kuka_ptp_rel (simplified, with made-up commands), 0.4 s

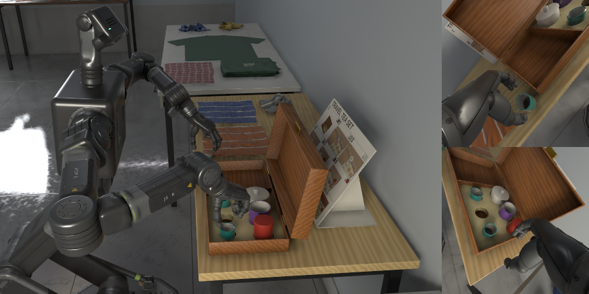R joints 30 83 -23 123 89 -59 -5, 398 -312 144, 0 0 -100, 77 64 0, 54, tips 15 12 124, 23 81 125, 7 81 125, -10 40 66, -22 39 60. L joints 70 79 -83 143 45 -59 54, 350 230 82, 0 0 -100, -94 34 0, 64, tips 15 -7 125, 24 -86 125, 7 -86 125, -10 -40 66, -21 -39 60. Torso joints 249. Base. Camera 313 -1326 870, 6 89 -45, 100 -7 -1

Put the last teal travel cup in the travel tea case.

R: GRIP(54.0)
L: PTP_REL {A1 -0.48, A2 -0.19, A3 -0.21, A4 -0.09, A5 -0.79, A6 0.17, A7 0.34}
L: GRIP(64.1)
